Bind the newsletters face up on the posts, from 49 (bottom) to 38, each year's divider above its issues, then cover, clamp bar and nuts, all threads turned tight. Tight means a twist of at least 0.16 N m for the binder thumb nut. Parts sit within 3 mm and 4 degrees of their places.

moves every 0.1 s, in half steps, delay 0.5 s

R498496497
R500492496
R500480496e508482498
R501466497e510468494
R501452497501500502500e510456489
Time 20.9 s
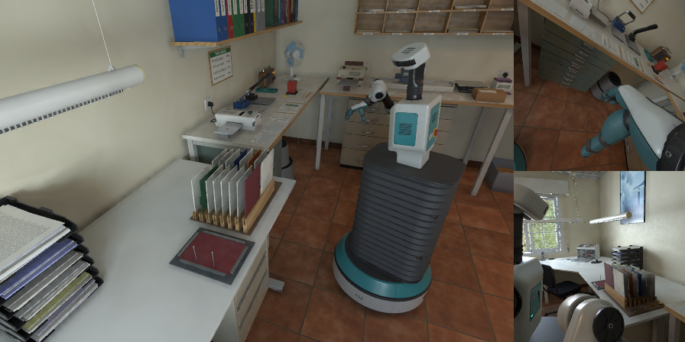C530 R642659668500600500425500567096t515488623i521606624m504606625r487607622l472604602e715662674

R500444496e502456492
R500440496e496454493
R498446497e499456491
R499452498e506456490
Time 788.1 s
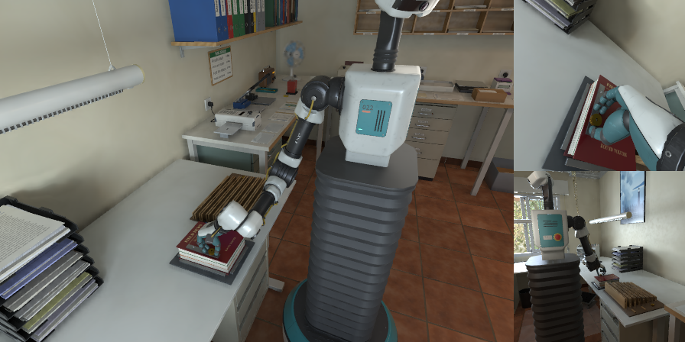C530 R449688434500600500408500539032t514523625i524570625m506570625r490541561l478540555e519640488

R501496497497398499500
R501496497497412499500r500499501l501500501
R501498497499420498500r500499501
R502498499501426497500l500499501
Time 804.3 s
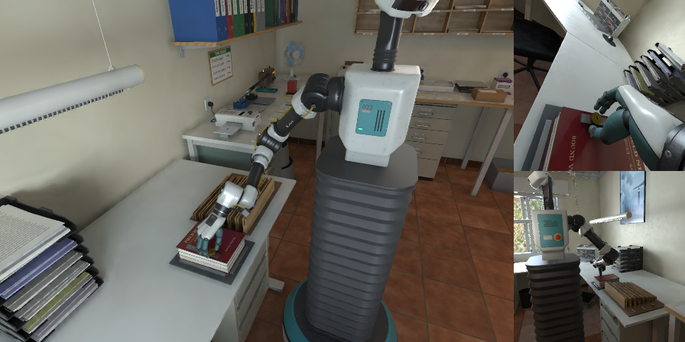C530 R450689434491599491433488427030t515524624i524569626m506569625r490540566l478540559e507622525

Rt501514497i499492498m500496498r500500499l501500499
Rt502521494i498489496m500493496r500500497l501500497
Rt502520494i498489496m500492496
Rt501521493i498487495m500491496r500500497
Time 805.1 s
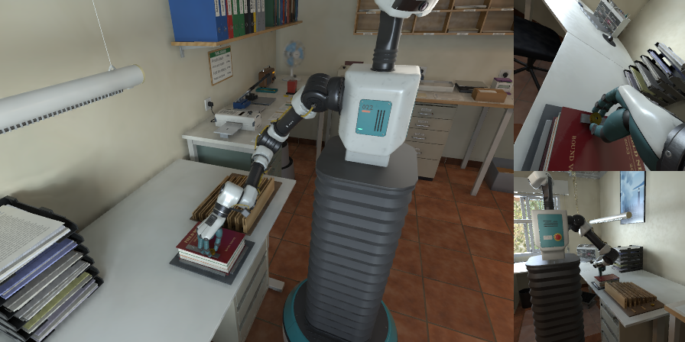C530 R450689434491599491433488427018t515528624i524561626m506561625r490540564l479540557e507622525

Rt502527490i497484494m499488495l500500498
Rr499501498l500500498
Rl500501498
R502498499500504500500i496484494
R502498499502508499500t502527490r500501499
R502498496502512499500
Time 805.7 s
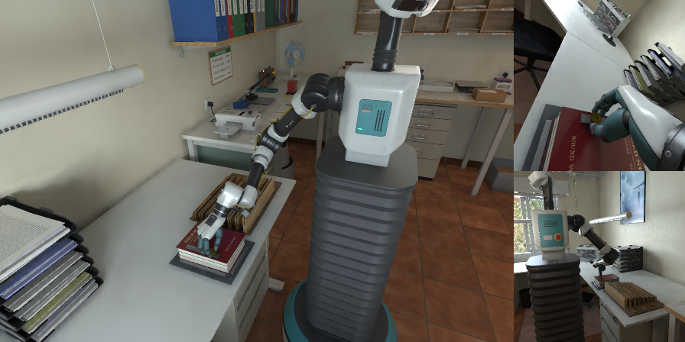C530 R450689434492599491433488427017t515528624i525561626m506560625r491540559l479541554e507622525

R501498497500516500500
R502498499498520501500r500502499
R502498499500520500500
R502498499501520502500t504520494i497488496m499491496
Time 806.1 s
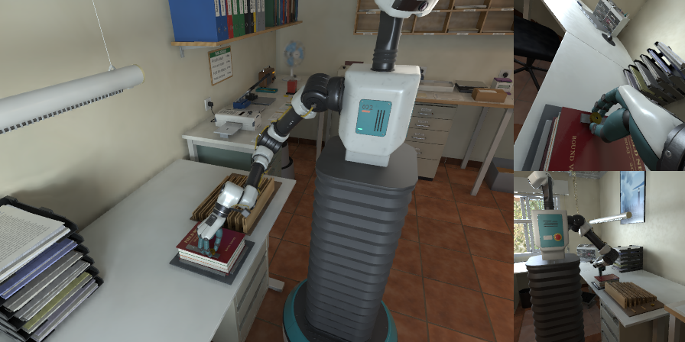C530 R450689434492599491432488428017t515529624i525561626m506560625r490541557l478542551e507622525

R501498497501516502500
R502498499500516500500t506522493i497487495m499489495
R500498500500514500500t508525491i497486494m500488494
R500498500500514500500t508527490i497485494m500487494
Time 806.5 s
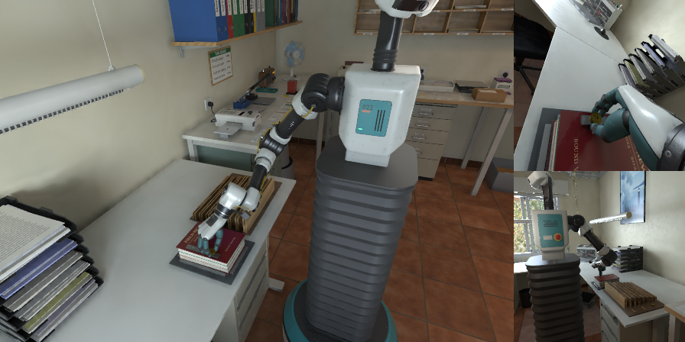C530 R450689434491599492424488436017t513529624i524560626m506561625r490543556l478542551e510624523

R500498500502514499500t509527490
R500498500502514499500
R500498500501514502500t510527490
R500498500501514502500
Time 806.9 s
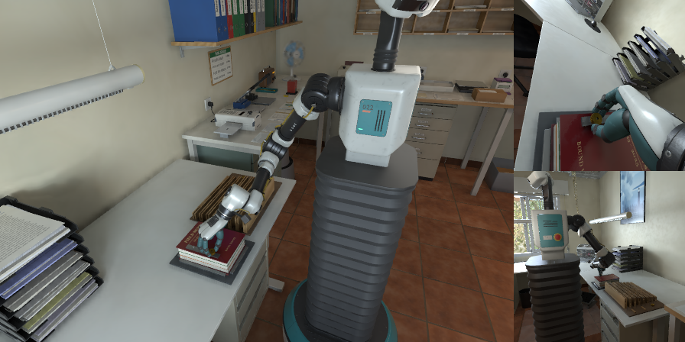C530 R450689434490599493417488445017t511529624i524560626m506561626r490543556l478542551e513627521

R500498500500514500500
R500498500500516500500t512527490m499486493
R500498500500516500500
R502498499500516500500
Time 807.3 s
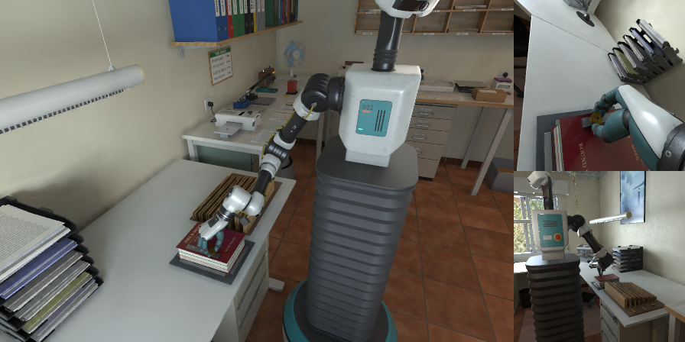C530 R450689434490599495413489452016t511529624i524560626m507561625r490543556l478542551e515629518

R502498499501514502500
R502498499501514502500t514528489i497485494
R500498500500514500500
R500498500500516500500
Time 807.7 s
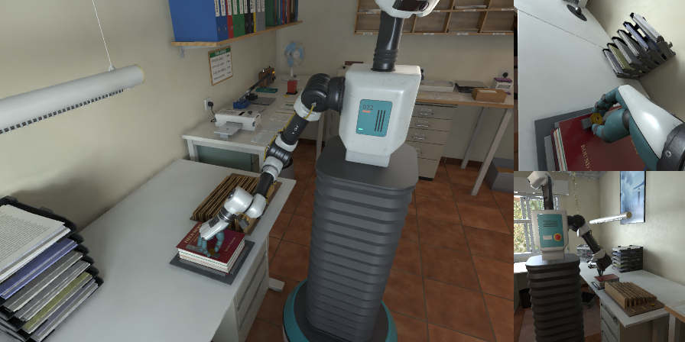C530 R450689434489599495409488461016t511529624i524559626m507561625r490543556l478542551e517632516

R502496499500516500500
R501496497500516500500t515527490i495484494
R501496497500516500500
R501496495500514500500
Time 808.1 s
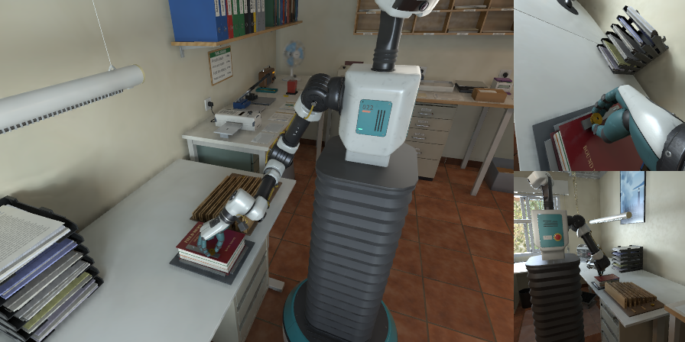C530 R450689434488599497406488469016t511529624i525559626m507562625r490543556l478542551e519634513

R503496494500514500500t514527490i496481493m499490496
R503496494500514500500
R502496492498514501500
R502496492498514501500
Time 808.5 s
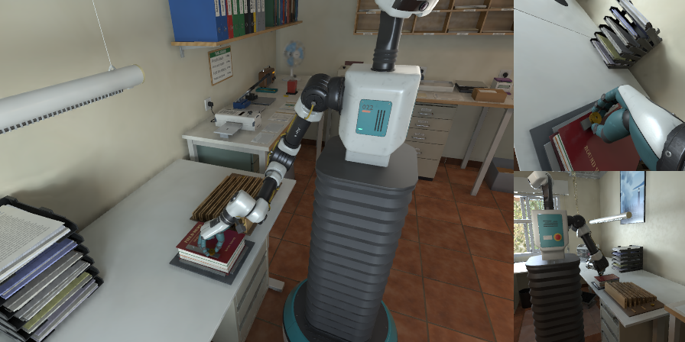C530 R450689435488599498403488478015t512530624i525561626m506559624r490543556l478542551e520635511

R502496492498514501500t515527490i495480492
R502496492500516500500
R501496490500516500500
R501496490498514501500
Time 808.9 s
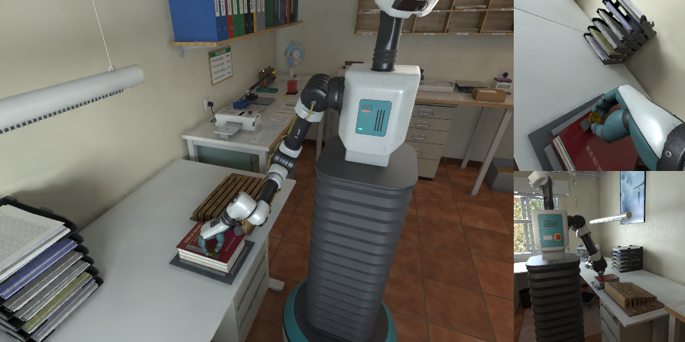C530 R450689435488599500402488487015t513530624i525561626m506558624r490543556l478542551e521637508

R501496490498512501500
R502496487498508501500t516527489i496479491m500495497
R502496487
hold
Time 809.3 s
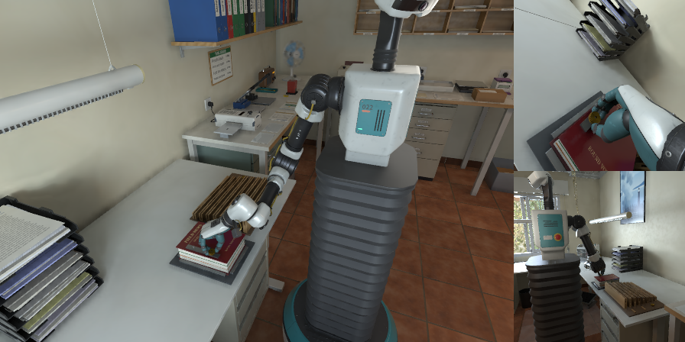C530 R450689435488599501401488496014t512530624i525562626m505557624r490543556l478542551e523638505

hold
Rt509513496i498489496m500498499
R502496487497498499500t500499500i500499500m500499500
R502496487497492499500t500498500i500502500m500502500
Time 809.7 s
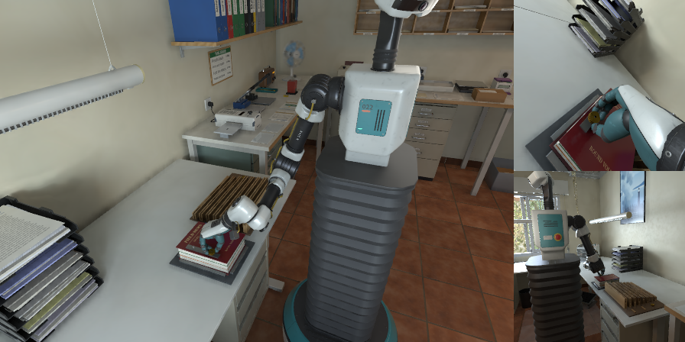C530 R450689436488599502401488503013t512531624i524562626m506555623r490543556l478542551e524639502

R501496490497486499500t501496500i500504500m500504500
R501496490498474501500t503492500i500510499m500511500r500499502l500499501
R502494492498460501500t504492501i499508499m501513501r500497503l501497503
R502496496500442500500t504494500i499504499m501512501r500499505l500498505
R502496499500428500500t502500500i499499499m501505501r500499503l500499503
R501498502499422498500t500503500i500498500m500500501r500500502l500500502
R503498501499424498500r500500503l501500502
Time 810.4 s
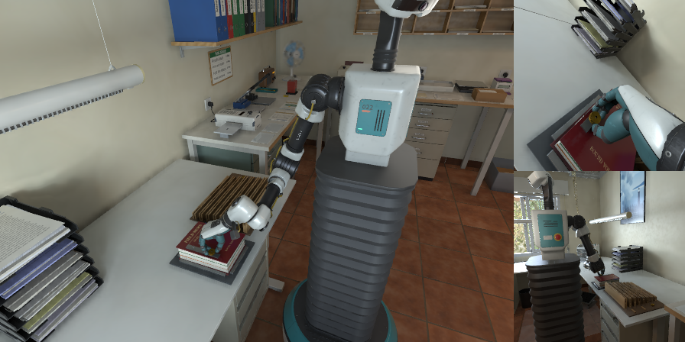C530 R450689435488599501401488499019t511528624i525565627m505558624r490543556l478542551e523639503

R502496499499438498500r500500504
R501496497498454501500
R502496496498474501500l500500502
Rr500500502
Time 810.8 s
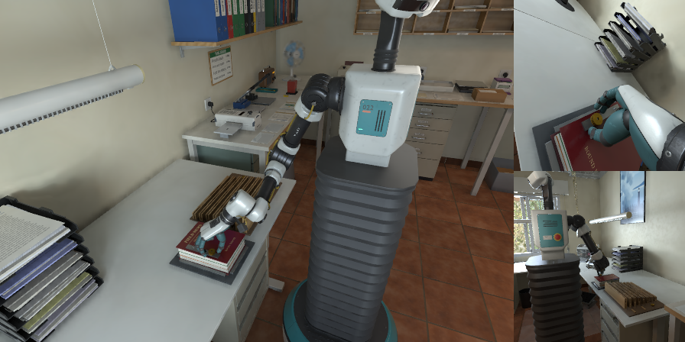C530 R450689434488599497407488465036t515521624i524571625m506572625r490541560l478539555e518633514

Rl500500502
Rr500499501
hold
Rt500505500i500494500m500495500
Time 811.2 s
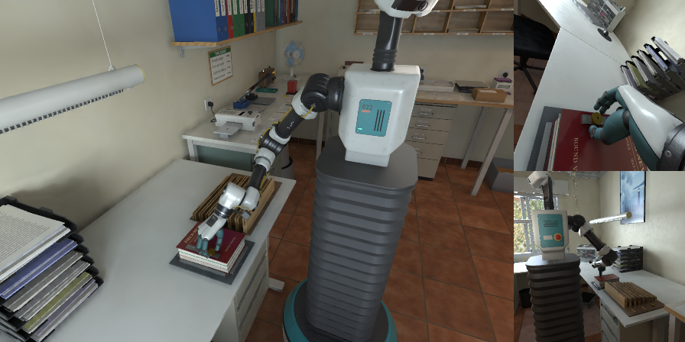C530 R450689434491599492430488430032t515524624i524570626m506570625r490541564l479539557e509623524

hold
Ri500494500m500495500
Rt500499500i500494500m500495500
Ri500494500m500495500
Rt500501500i500499500m500499500
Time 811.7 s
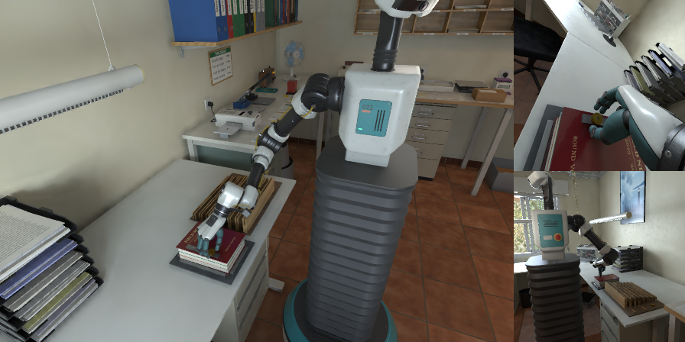C530 R451689434492599491433488427031t515524624i524570626m506570625r490540566l479539559e508622524

Rt501511498i499495498m500496498r500500499l500500499
Rt502521494i498491496m500491495r500500497l500500497
Rt503527491i498487495m499488494l501500497
Rt502525491r500500497
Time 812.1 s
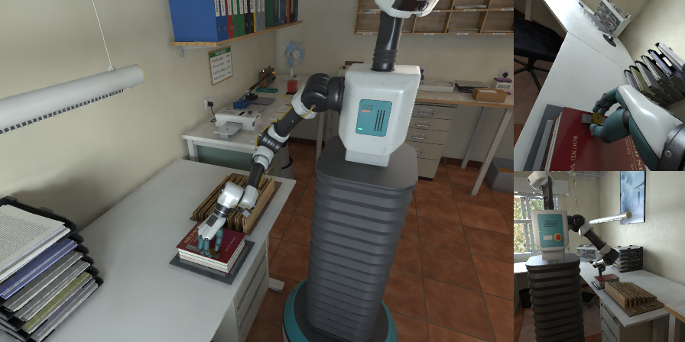C530 R451689434492599491433488427022t515526624i524563626m506564626r490540566l479539559e508622524

Rt502525491i498487495m499487494r500500497l501501498
Rr500500497l500500498
R499496498r500500497l500500498
Ri497488496r500500497l500500498
hold
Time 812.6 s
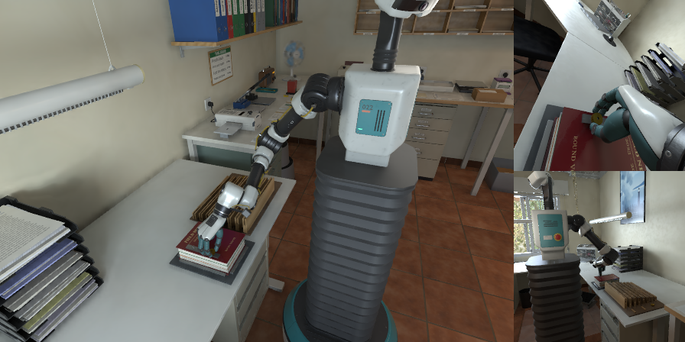C530 R451689434492599491433488427018t515529624i524561625m506563625r490540564l479539557e508622524

Rr500501498l500501498
hold
hold
R499496498500504500500t501525491m500487495r499501499l500501499
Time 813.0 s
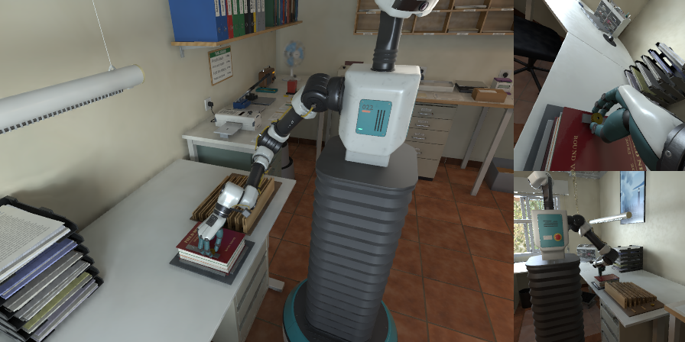C530 R451689434492599491433488427017t515529624i525560625m505562625r491540560l479539554e508622524

R499496498500508500500
R501496497500514500500
R501496497501518502500r500501499
R499496498501520502500
R499496498500520500500
R499496498500518500500
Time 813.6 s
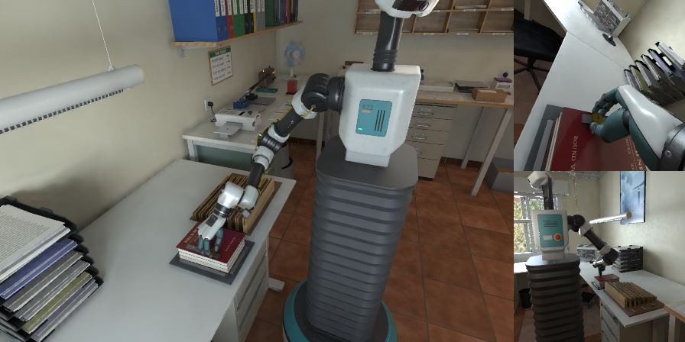C530 R451689434492599491432488428017t515529624i525560625m505562625r490541557l478541552e508622524

R499496498500518500500
R499496498501516502500
R499496498501514502500t506525491r500501499
R499496498501514502500
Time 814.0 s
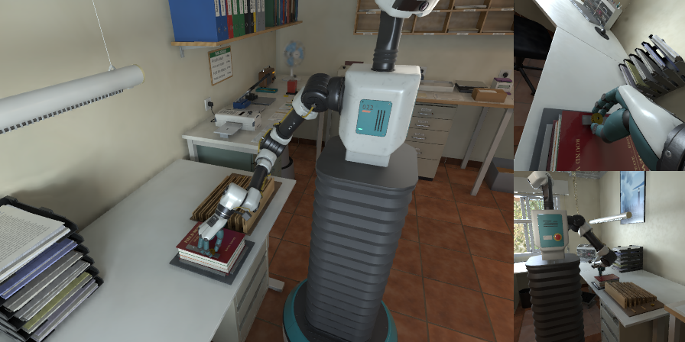C530 R451689434491599492424488436017t513530624i525560625m505562625r490542556l478541551e510625523

R499496498500514500500
R499496498500514500500
R499496498500514500500
R499496498501514502500
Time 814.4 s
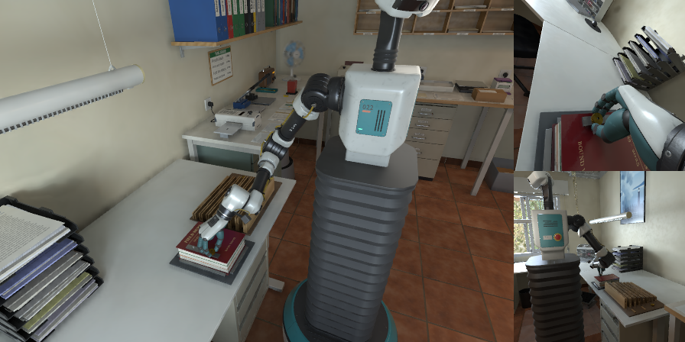C530 R451689434490599493417488445016t512530624i525560625m505562625r490542556l478541551e513628520

R500496500501514502500t509525491i497488495
R500496500500514500500
R499496498500516500500
R499496498500516500500
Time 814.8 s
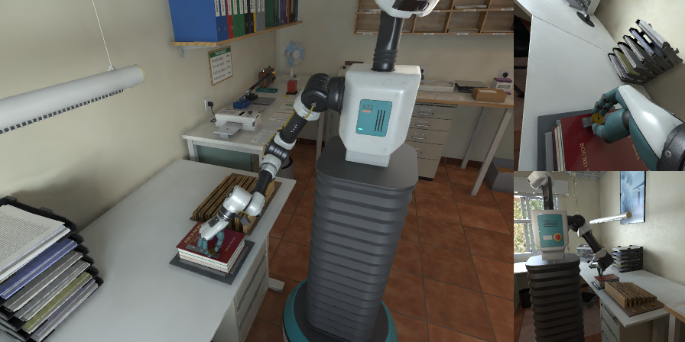C530 R451689434490599494413488452016t511530624i525559625m505562625r490543556l478541551e515630518

R500496500501516502500t511526491m500487494
R500496500501514502500
R500496500501514502500t513526491
R500496500500516500500
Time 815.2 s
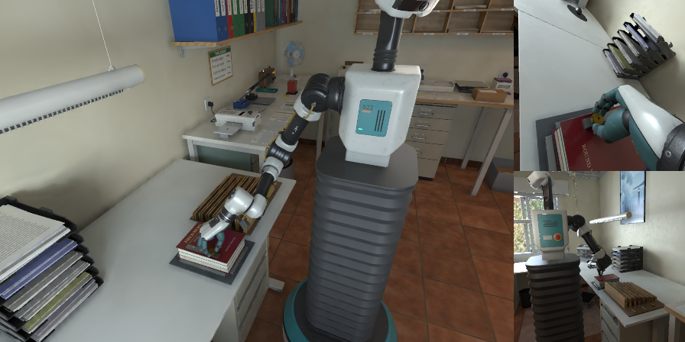C530 R450689434489599495409488460016t510530624i524559625m505562626r490543556l478541551e517632516

R500496500500516500500
R500496500500516500500t514526491
R500496500500514500500
R501498497500514500500t515526490
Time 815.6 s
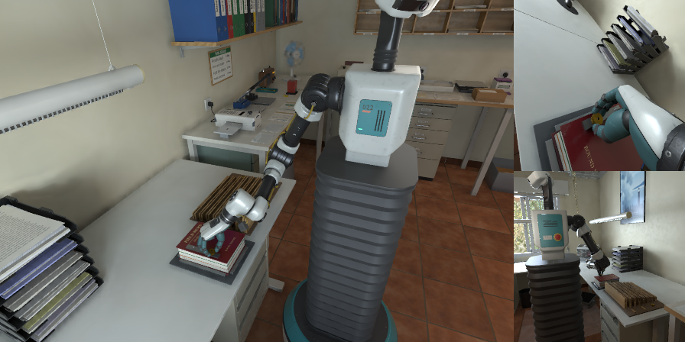C530 R450689434488599497406488469016t509530624i524559625m506563626r490543556l478541551e519634513

R501498497500516500500
R501496497500516500500t516527490i496487495
R501496497501516502500
R499498498501516502500
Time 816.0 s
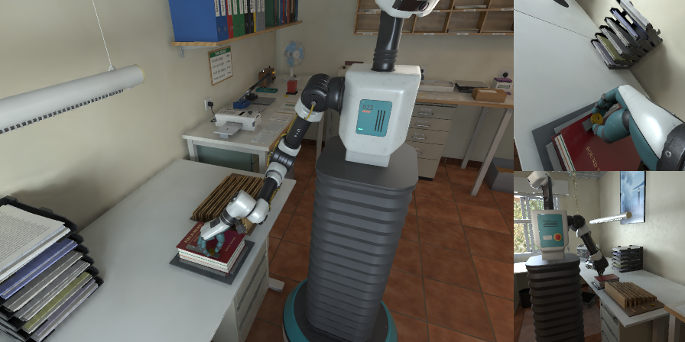C530 R450689434488599497403488478016t510530624i525559625m506563625r490543556l478541551e520635510

R500498500500516500500
R500498500500514500500
R501498497498514501500
R501498497498516501500
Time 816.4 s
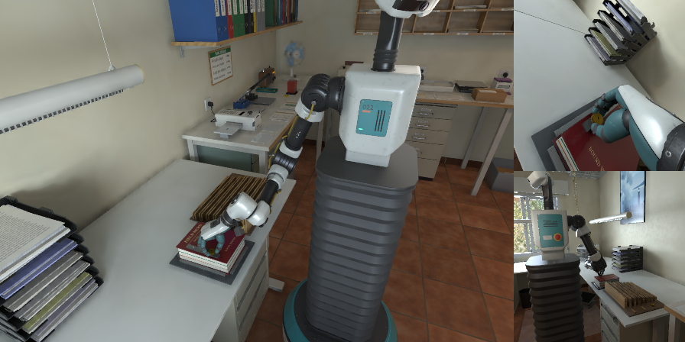C530 R450689434488599499402488487017t512529624i525559625m506563625r490543556l478541551e522637507

R500498496498516501500t515528489
hold
hold
hold
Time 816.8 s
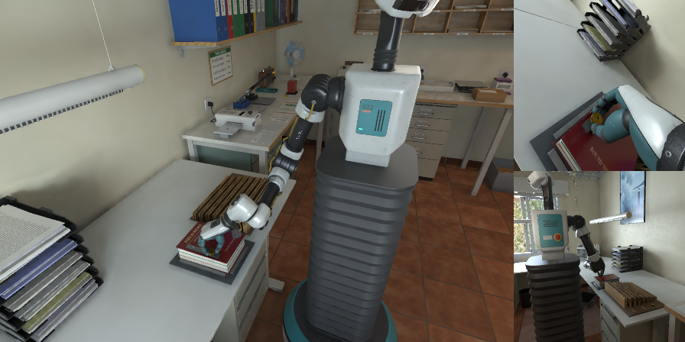C530 R450689434488599500401488495017t512529624i524560625m506562625r490543556l478541551e523638504

Rt509514496i498493497m500494497
Rt499500500i500499500m500500501
Rt500498500i500502500m500502500
Rt501496500i500505500m500504500
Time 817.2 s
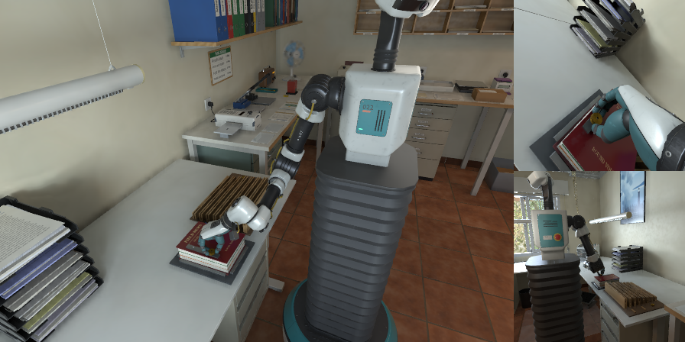C530 R450689434488599501401488503017t511529624i524560625m506562625r490543556l478541551e523639501

Rt503494500i500510500m500508499r500499502l500499502
Rt505495500r500497503l500499504
Rt506496500i500505500r500498506l500499503
Rt506499500r500499504l501499505
R503496498t506500500l501499504
Rt506501500r500500502l501499504
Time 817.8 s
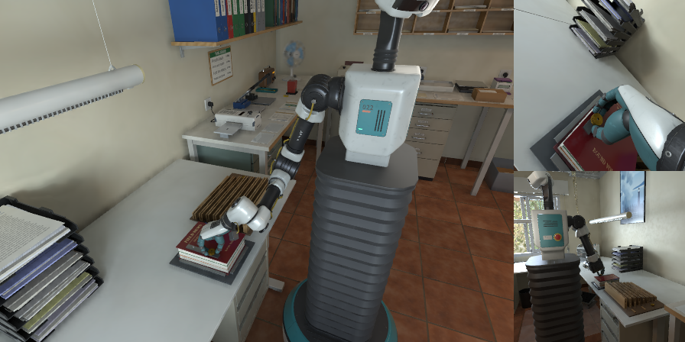C530 R450689434488599500401488503024t510525624i524564625m506565625r490543556l478541551e524639501

R501490497502500499500t506502500r500500502l500500502
R500484496501496497500t506502501r500500502
R496476498500490496500t506503501r500500502l500500501
R495472503500482493500t501502500r500500502
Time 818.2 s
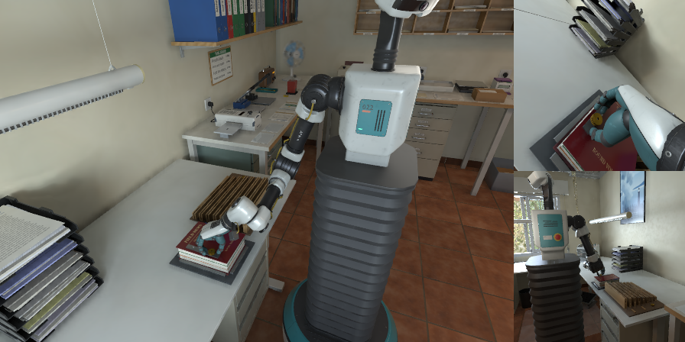C530 R450689434488599501401488503035t512520624i524570625m506571625r490540561l478540556e524639501

R490470515501478490500t497501500r500500502
R486470527503478489500
R476476546504490495500t497500500
R466480564502504503500
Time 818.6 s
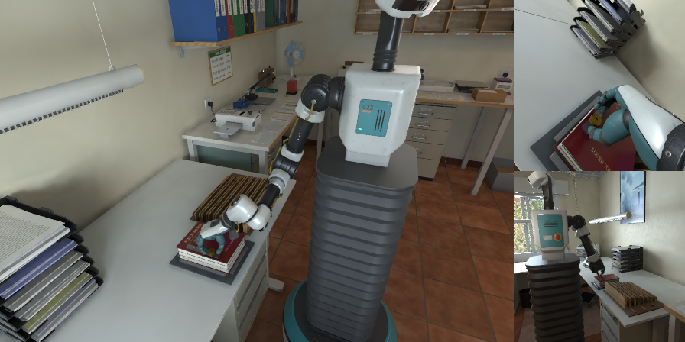C530 R450687434489599500401489502034t518522624i524570625m506571625r490540564l478539559e523639501

R453482581500518512500
R446482594498526520500
R442482599497532523500
R442482602498532524500
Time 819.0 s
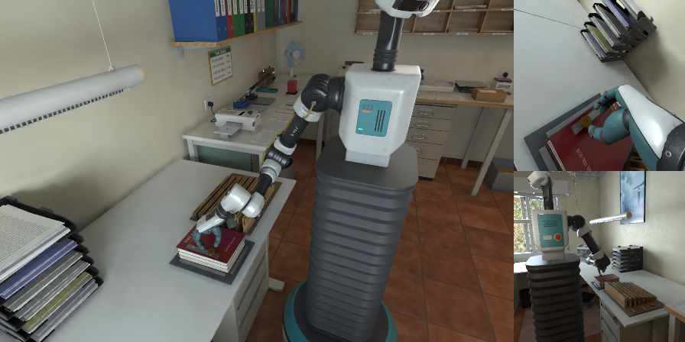C530 R448682438495600501401495488033t516523624i524570625m506571625r490540566l479539560e515633510

R444480594499530522500
R451482582498526520500
R460482563497520515500
R473486544498514513500
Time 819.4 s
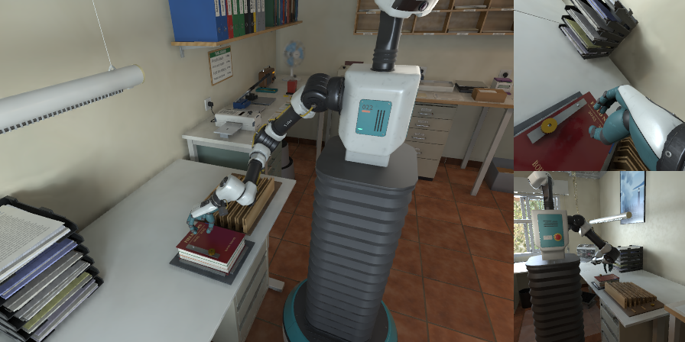C530 R438679454486599501401486500033t515523624i524570625m506571625r490540566l479539560e504620524

R484490524500508507500
hold
hold
hold
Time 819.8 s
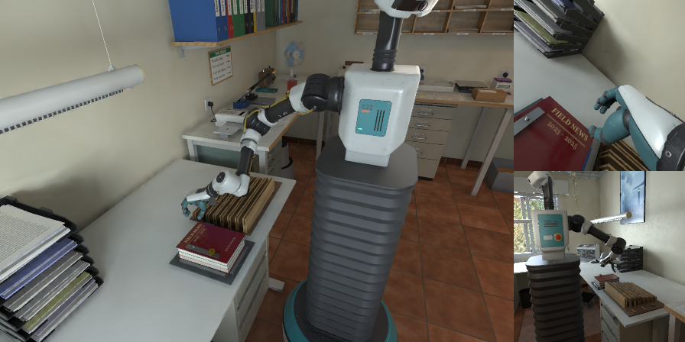C530 R427676472473596503406473520033t515523624i524570625m506571625r490540566l479539560e495604532

hold
hold
B500500497
B500500489
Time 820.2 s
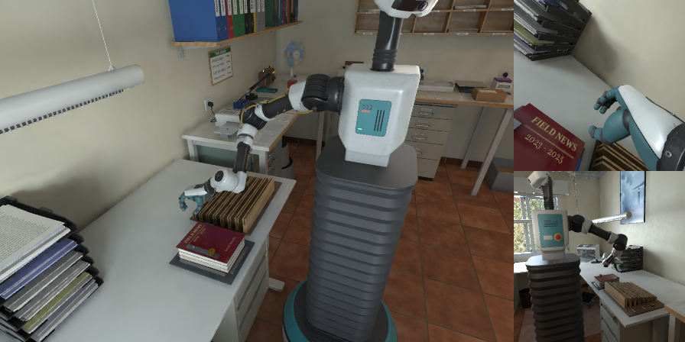C530 R424674477469595504408469524033t515523624i524570625m506571625r490540566l479539560e491597534

B500499477
R502496499 B499499464
B499498452
B499498442
B499498434
B498498427
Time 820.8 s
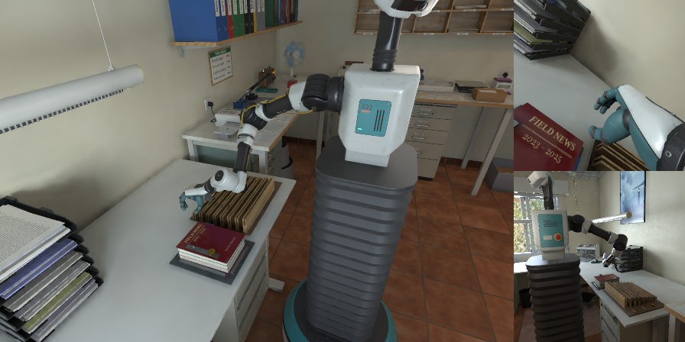C530 R424675479469595505408469525033t515523624i524570625m506571625r490540566l479539560e492597535

B498497423
B498497419
B498497420
B498498421
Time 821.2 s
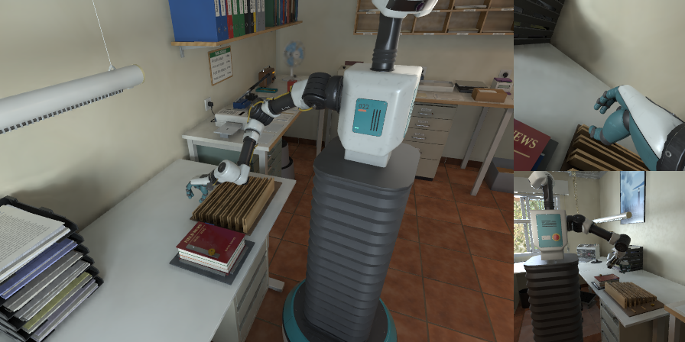C530 R426674501470595508412469537033t515523624i524570625m506571625r490540566l479539560e501597547

B499498426
B499498433
B499498441
B499498450
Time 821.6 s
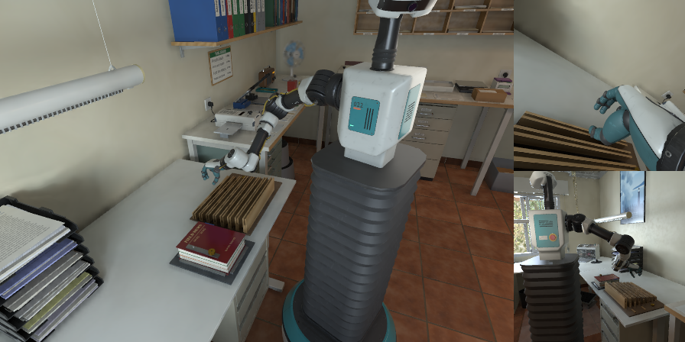C530 R437674537473595515423469555033t515523624i524570625m506571625r490540566l479539560e520597566

B499498462
B499499474
B500500488
hold
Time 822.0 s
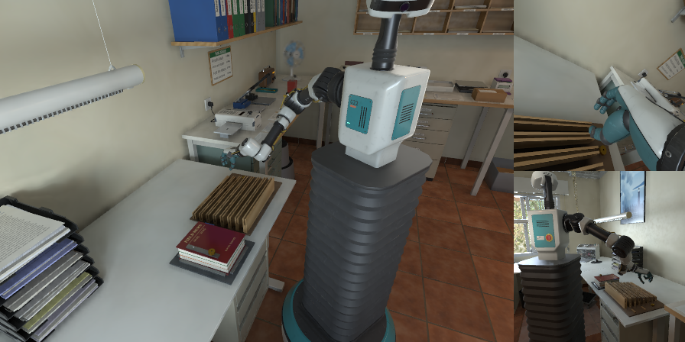C530 R455674570476595520436469571033t515523624i524570625m506571625r490540566l479539560e542597580

hold
hold
hold
hold
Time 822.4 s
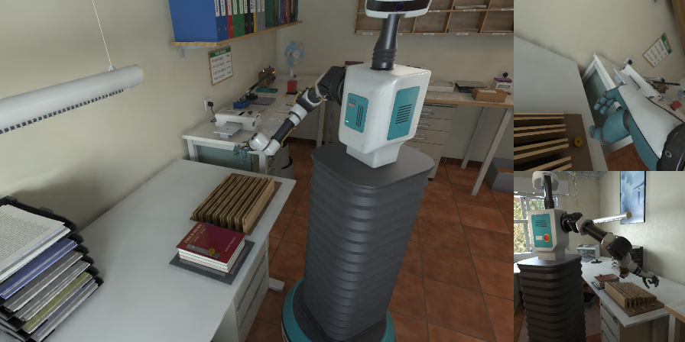C530 R468675586479595523445469578033t515523624i524570625m506571625r490540566l479539560e556597585

hold
hold
R500508500497498495500
R501520506492498491500
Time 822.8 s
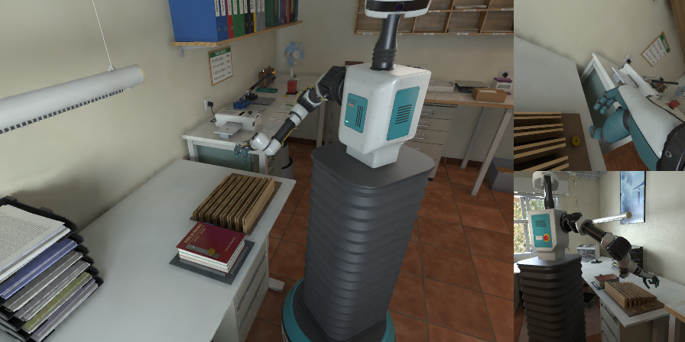C530 R468674586479595523446469578033t515523624i524570625m506571625r490540566l479539560e556597585

R503538512486498485500
R505552516482496478500
R504560514479496475500
R502556511476496479500
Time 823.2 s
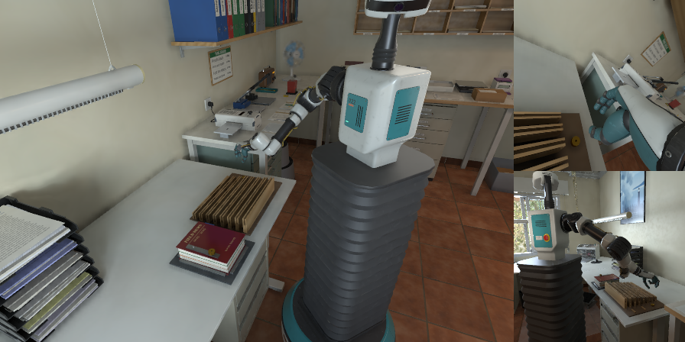C530 R468674586479595523446469578033t515523624i524570625m506571625r490540566l479539560e556597585

R500544504480496486500
R500526500486496492500
R501510497492498495500
hold
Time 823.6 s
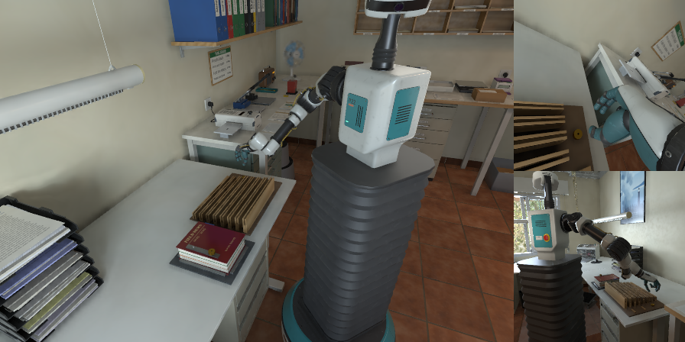C530 R469682588488598515442481579033t515523624i524570625m506571625r490540566l479539560e556599585

hold
hold
hold
hold
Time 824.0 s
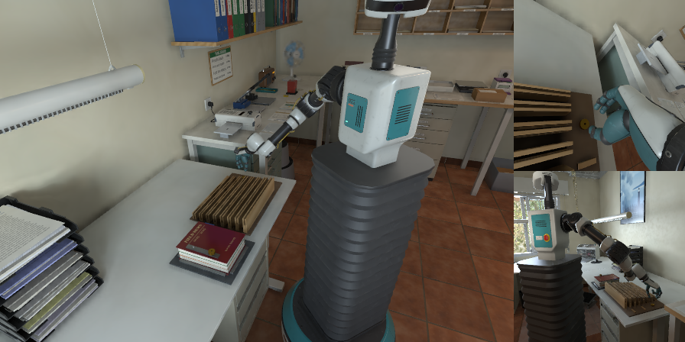C530 R470692589499600501438499579033t515523624i524570625m506571625r490540566l479539560e556603582

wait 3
R500504500
R501514502
R501526502
R500534500
R501542497
R501542497
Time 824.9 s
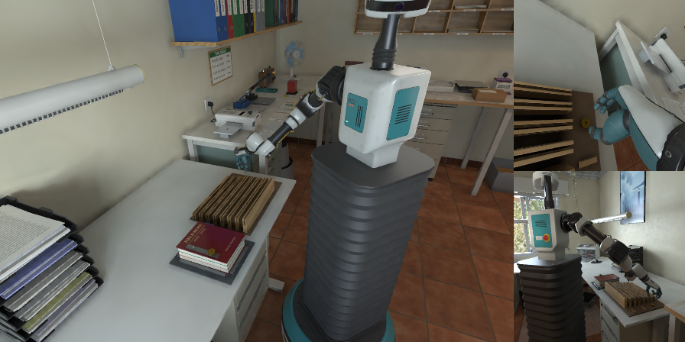C530 R470692589500600500438500579033t515523624i524570625m506571625r490540566l479539560e555603582

R501534497
R501524497
R500514496
R500508496
